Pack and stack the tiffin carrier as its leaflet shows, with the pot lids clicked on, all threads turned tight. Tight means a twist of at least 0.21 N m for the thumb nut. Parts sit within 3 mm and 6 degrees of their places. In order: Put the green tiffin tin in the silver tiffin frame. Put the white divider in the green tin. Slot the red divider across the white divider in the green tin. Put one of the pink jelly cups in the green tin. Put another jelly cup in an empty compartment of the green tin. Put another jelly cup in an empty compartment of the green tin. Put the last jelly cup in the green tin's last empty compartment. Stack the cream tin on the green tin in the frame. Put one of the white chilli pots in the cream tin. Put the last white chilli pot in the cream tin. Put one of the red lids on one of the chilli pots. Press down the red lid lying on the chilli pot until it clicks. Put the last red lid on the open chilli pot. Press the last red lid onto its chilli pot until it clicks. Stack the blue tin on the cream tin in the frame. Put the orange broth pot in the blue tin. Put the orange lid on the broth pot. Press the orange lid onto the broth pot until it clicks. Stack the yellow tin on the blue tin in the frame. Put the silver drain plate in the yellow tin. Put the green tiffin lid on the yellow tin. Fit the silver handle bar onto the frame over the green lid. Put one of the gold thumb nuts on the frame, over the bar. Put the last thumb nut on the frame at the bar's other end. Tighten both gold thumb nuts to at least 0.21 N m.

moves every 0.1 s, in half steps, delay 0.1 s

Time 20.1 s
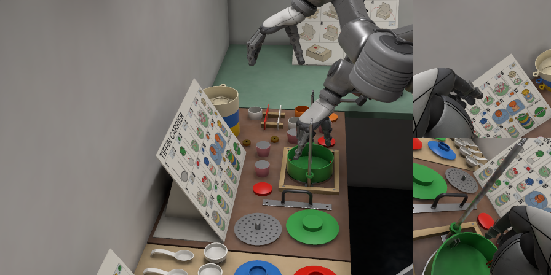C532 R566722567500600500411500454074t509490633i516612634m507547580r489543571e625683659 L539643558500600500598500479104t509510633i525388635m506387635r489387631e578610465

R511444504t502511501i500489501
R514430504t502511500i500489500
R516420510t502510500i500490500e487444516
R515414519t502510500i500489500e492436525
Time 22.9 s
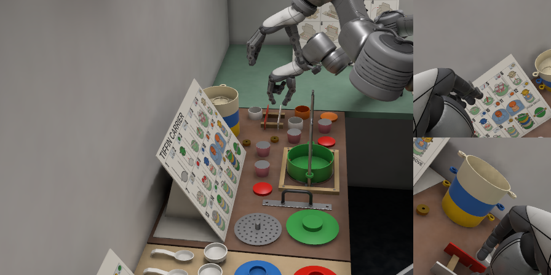C532 R550721641490600502402490518010t515532634i516569635m507547581r489543572e655678684 L539643559500600500598500479104t509510633i525388635m506387635r489387631e578610465

R502520496
hold
hold
hold
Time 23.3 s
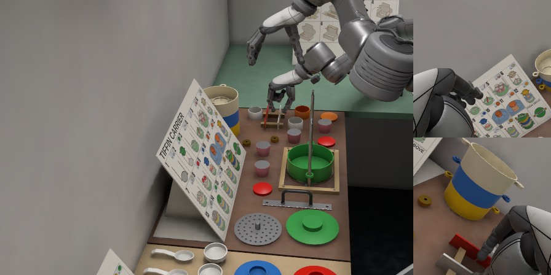C532 R550727640490599502403490520010t515532634i516569635m507547581r489543572e655681683 L539643559500600500598500479104t509510633i525388635m506387635r489387631e578610465

R502498499
R502500499t500503500
R503510497t501506500i500497501
R502520496
R502524496t501505500i501495500
R503522497t501505500i501493500
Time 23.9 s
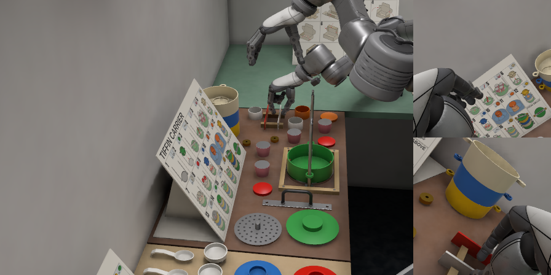C532 R550731640490599502403490520003t516537635i516567636m507547580r489543572e656683682 L539643559500600500598500479104t509510633i525388635m506387635r489387631e578610465

R502514499t501505500i501493500
R502508499t501505500i501494500
R502504499t501505500i501493499
Rt500502499i500496499r500500499
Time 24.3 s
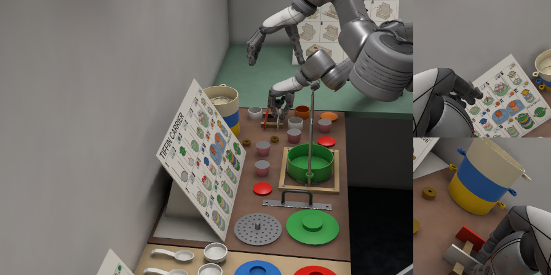C532 R550734640490599502403490520000t517542635i518560636m507547580r489543572e656685682 L539643559500600500598500479104t509510633i525388635m506387635r489387631e578610465

Rt500506497i501492497m500500498r500500498
Rt501511495i502487495m500500496r500500497
Rt501514495i502487495r500500497
Rt501514495m500500497r500500497
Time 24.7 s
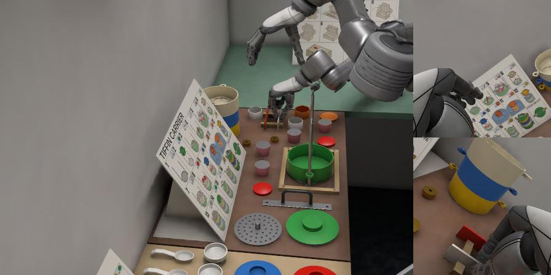C532 R550734640490599502403490520000t517543634i518557635m507547578r489543569e656685682 L539643559500600500598500479104t509510633i525388635m506387635r489387631e578610465

Rt501513495m500500497r500500497
R502496499t501513496m500500497r500500497
R502484499t501513496m500500497r500500497
R502466496t501512496m500500497r500501497
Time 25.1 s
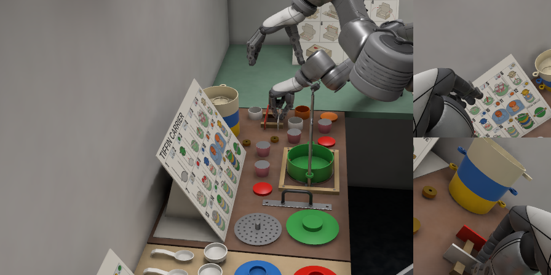C532 R550734640490599502403490520000t517543634i518557635m507547574r489544566e656684682 L539643559500600500598500479104t509510633i525388635m506387635r489387631e578610465

R499446486t501512495m500500497r500501497
R494432471t501512495m500500497r500501497
R489428449t501512495m500500497e453474487
R486428429500500500500t501512496m500501497r500501498e440478477
